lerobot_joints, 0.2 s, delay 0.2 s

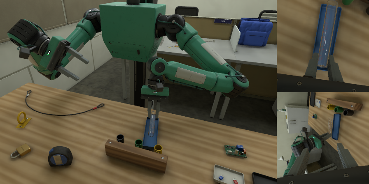R joints 59 11 -31 91 -87 93 37, 590 39 1063, -20 82 -54, 35 -46 -82, 62. L joints 36 55 -43 133 -128 103 73, 462 277 844, 27 7 -96, 25 -97 0, 21. Torso joints 566. Camera 1033 443 1319, -79 -33 -52, -39 92 1
{"right_j1.pos": 58.6, "right_j2.pos": 11.1, "right_j3.pos": -31.1, "right_j4.pos": 90.5, "right_j5.pos": -87.4, "right_j6.pos": 93.1, "right_j7.pos": 37.4, "right_grip.pos": 57, "left_j1.pos": 36.2, "left_j2.pos": 54.9, "left_j3.pos": -43.1, "left_j4.pos": 133.4, "left_j5.pos": -127.9, "left_j6.pos": 103.4, "left_j7.pos": 73.0, "left_grip.pos": 19, "t1.pos": 565.7}

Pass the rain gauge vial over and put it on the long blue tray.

{"right_j1.pos": 58.6, "right_j2.pos": 11.1, "right_j3.pos": -31.1, "right_j4.pos": 90.5, "right_j5.pos": -87.4, "right_j6.pos": 93.1, "right_j7.pos": 37.4, "right_grip.pos": 57, "left_j1.pos": 33.3, "left_j2.pos": 54.8, "left_j3.pos": -45.0, "left_j4.pos": 132.9, "left_j5.pos": -131.7, "left_j6.pos": 100.5, "left_j7.pos": 72.9, "left_grip.pos": 0, "t1.pos": 565.7}
